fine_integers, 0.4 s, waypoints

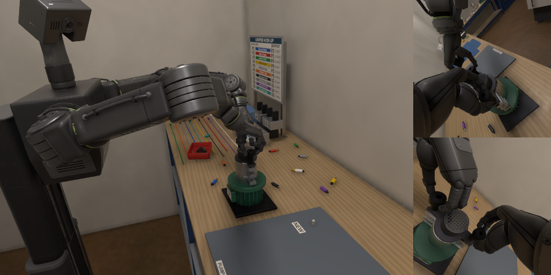R 563 -57 222, 0 0 -100, 100 3 0, 24, tips 10 21 104, 20 58 105, 5 57 105, -8 33 50, -18 33 45. L 564 51 221, 0 0 -100, 7 100 0, 24, tips 12 -21 104, 20 -58 105, 6 -57 105, -8 -34 50, -18 -34 45. Base. Camera 285 -818 604, 17 91 -37, 97 -22 -9
56255,-5690,22200,-21907,-22474,31,2433,980,2081,10412,2034,5807,10512,474,5739,10464,-803,3350,4988,-1783,3268,4507,56355,5074,22123,-1168,-31361,-72,2430,1166,-2091,10435,2026,-5830,10516,568,-5730,10463,-819,-3364,5006,-1832,-3400,4463,0,0,0

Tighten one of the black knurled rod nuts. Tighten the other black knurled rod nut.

56299,-5799,22308,-9517,-29915,65,3745,1207,1474,10417,2034,6407,10512,469,6559,10478,-803,3350,5189,-1787,3267,4831,56237,5147,22230,13178,-28527,-31,3769,1268,-1354,10432,2026,-6430,10517,548,-6519,10473,-819,-3363,5331,-1837,-3396,4790,10,19,2
